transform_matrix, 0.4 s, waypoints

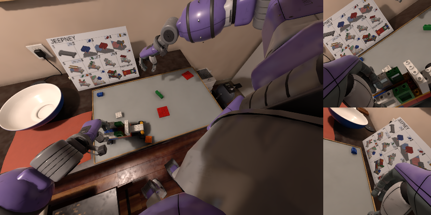R 515 -298 177, 0 0 -100, 86 50 0, 28, tips 15 25 124, 24 68 125, 6 68 125, -10 40 66. L 377 55 115, 1 -6 -100, -90 44 -4, 28, tips 15 -25 125, 24 -69 126, 6 -69 125, -10 -40 66. Base. Head -41 61. Camera 119 -43 585, 37 -32 -87, -66 -75 0
right matrix: -0.502 0.865 0.001 0.515 0.865 0.502 0.004 -0.298 0.003 0.002 -1.000 0.177; gripper: 0.028; thumb: 0.015 0.025 0.124; index: 0.024 0.068 0.125; middle: 0.006 0.068 0.125; ring: -0.010 0.040 0.066
left matrix: -0.441 -0.897 0.008 0.377 -0.896 0.440 -0.064 0.055 0.054 -0.036 -0.998 0.115; gripper: 0.028; thumb: 0.015 -0.025 0.125; index: 0.024 -0.069 0.126; middle: 0.006 -0.069 0.125; ring: -0.010 -0.040 0.066
base: 0.000 0.000 0.000
head: -0.716 1.065

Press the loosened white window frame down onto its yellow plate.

right index: 0.024 0.067 0.125; middle: 0.007 0.069 0.125
left matrix: -0.460 -0.888 0.011 0.386 -0.887 0.459 -0.049 0.051 0.039 -0.032 -0.999 0.136; thumb: 0.015 -0.024 0.125; middle: 0.006 -0.068 0.125; ring: -0.010 -0.041 0.065
